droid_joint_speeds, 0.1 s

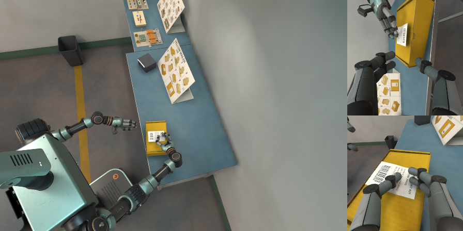R joints 27 -6 53 59 -73 2, 584 20 898, 17 87 -46, 97 -23 -7, 14, tips 0 -16 146, 12 14 147, -12 16 147. L joints -19 19 113 62 -46 -47, 464 170 940, 65 -59 -47, -42 23 -88, 40, tips 0 29 145, 12 -28 146, -12 -28 146. Torso joints 810. Base. Camera 308 -300 2167, 32 28 -91, 78 -62 8

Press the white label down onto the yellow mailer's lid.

[0.02, -0.01, -0.03, 0.00, -0.12, -0.06, 0.79, 0.000, 0.000, 0.000, 0.000, 0.000, 0.000, 0.000, 0.000, 0.000, 0.00, 0.00, 0.00, -0.01, 0.00, 0.00, 0.68, 0.000, 0.000, 0.000, 0.000, 0.000, 0.000, 0.000, 0.000, 0.000, 0.000, 0.000, 0.000, 0.00]
